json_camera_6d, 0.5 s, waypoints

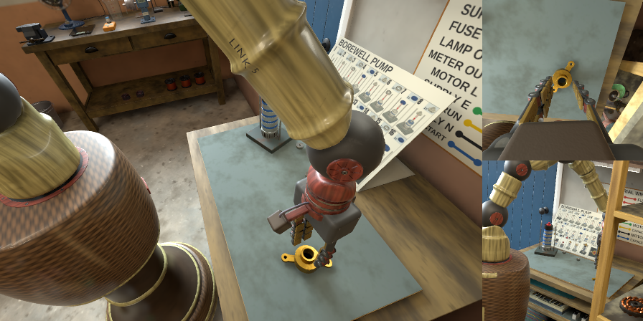R 140 175 465, 8 69 72, 44 62 -65, 45. Base. Camera 555, -8 -69 -72
{"arm": {"position": [0.140, 0.175, 0.465], "rotation": [0.896, -0.368, 0.251, 0.437, 0.623, -0.648], "gripper": 0.045}, "base": [0.000, 0.000, 0.000]}

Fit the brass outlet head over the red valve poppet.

{"arm": {"position": [0.143, 0.192, 0.487], "rotation": [0.896, -0.367, 0.250, 0.437, 0.624, -0.648], "gripper": 0.045}, "base": [0.000, 0.000, 0.000]}
